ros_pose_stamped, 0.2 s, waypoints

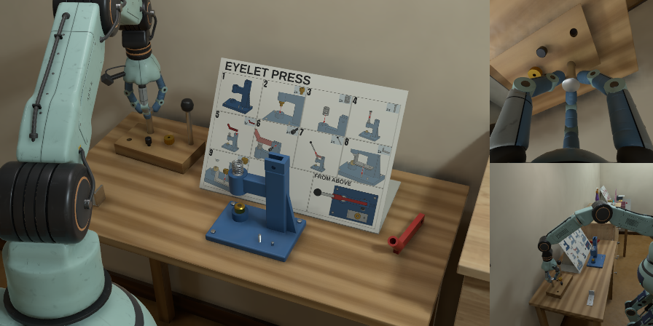R 616 146 880, 1 0 -100, 93 37 1, 22, tips 0 -19 147, 16 9 147, -17 10 147. Base. Camera -676 -530 1748, 77 26 -59, 29 -96 -4
pose: {position: {x: 0.6162, y: 0.1458, z: 0.8805}, orientation: {x: 0.560, y: 0.828, z: 0.003, w: 0.003}}
gripper: {position: 0.0221}
thumb: {thumb_x: 0.0000, thumb_y: -0.0190, thumb_z: 0.1473}
index: {index_x: 0.0157, index_y: 0.0089, index_z: 0.1475}
middle: {middle_x: -0.0175, middle_y: 0.0100, middle_z: 0.1473}
base: {forward: 0.0000, left: 0.0000, turn_left: 0.000}

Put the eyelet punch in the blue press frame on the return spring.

pose: {position: {x: 0.6166, y: 0.1454, z: 0.8830}, orientation: {x: 0.560, y: 0.829, z: 0.000, w: -0.001}}
gripper: {position: 0.0061}
thumb: {thumb_x: 0.0000, thumb_y: -0.0077, thumb_z: 0.1417}
index: {index_x: 0.0009, index_y: 0.0011, index_z: 0.1390}
middle: {middle_x: -0.0034, middle_y: 0.0022, middle_z: 0.1388}
base: {forward: -0.0003, left: -0.0001, turn_left: 0.000}
